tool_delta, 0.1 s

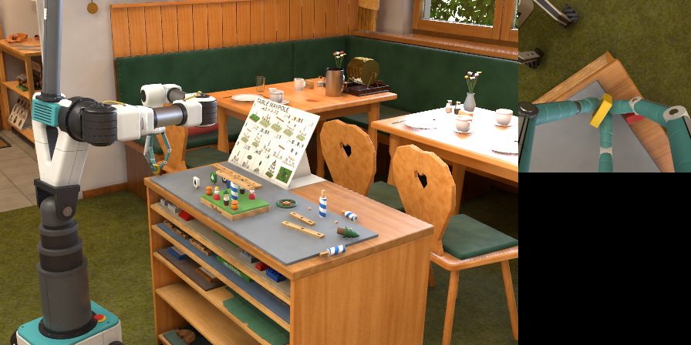R -404 821 2468, 0 100 0, 49 0 87, 7, tips 0 -13 199, 6 6 198, -7 6 198. Base. Camera 1628, 0 32 95, 100 0 0

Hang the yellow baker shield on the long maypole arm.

R470493466500500506493t500506498i498495498m503496499 B500500500
